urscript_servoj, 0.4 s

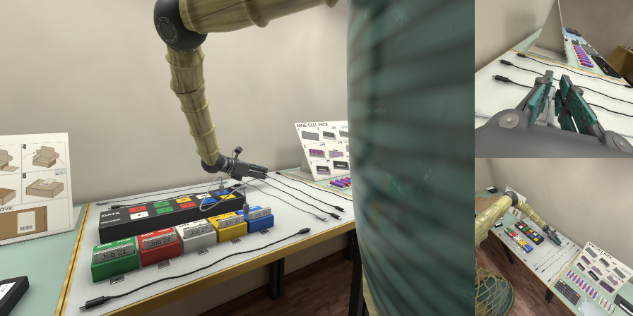R joints 93 -11 -35 80 -38 -53 -37, 689 -587 846, -35 -88 -31, -93 37 0, 15. Torso joints 749. Base. Camera 153 178 1096, 65 -74 -20, -75 -66 -2
servoj([1.6209, -0.1902, -0.6078, 1.4010, -0.6563, -0.9332, -0.6406])
rq_move(221)
set_torso([0.749])
set_base([0.000, 0.000, 0.0000])

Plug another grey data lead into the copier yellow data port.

servoj([1.6307, -0.1928, -0.6098, 1.4109, -0.6577, -0.9322, -0.6432])
rq_move(255)
set_base([0.000, 0.000, 0.0003])
